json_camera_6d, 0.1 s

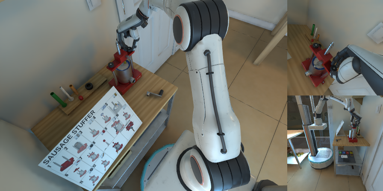R -82 -275 881, 4 58 81, -97 -18 17, 21, tips 21 46 176, 34 88 178, 8 89 177, -14 58 83, -30 58 75. Base. Camera 1614, -5 -51 -86
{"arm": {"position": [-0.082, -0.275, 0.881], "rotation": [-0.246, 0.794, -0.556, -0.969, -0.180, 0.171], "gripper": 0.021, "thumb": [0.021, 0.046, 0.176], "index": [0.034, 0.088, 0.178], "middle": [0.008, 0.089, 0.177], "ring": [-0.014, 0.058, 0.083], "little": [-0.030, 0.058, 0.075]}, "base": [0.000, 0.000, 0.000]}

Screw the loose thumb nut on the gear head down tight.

{"arm": {"position": [-0.083, -0.275, 0.881], "rotation": [-0.313, 0.779, -0.544, -0.949, -0.238, 0.205], "gripper": 0.006, "thumb": [0.027, 0.085, 0.159], "index": [0.031, 0.069, 0.171], "middle": [0.008, 0.070, 0.169], "ring": [-0.015, 0.059, 0.081], "little": [-0.030, 0.059, 0.073]}, "base": [0.000, 0.000, 0.001]}
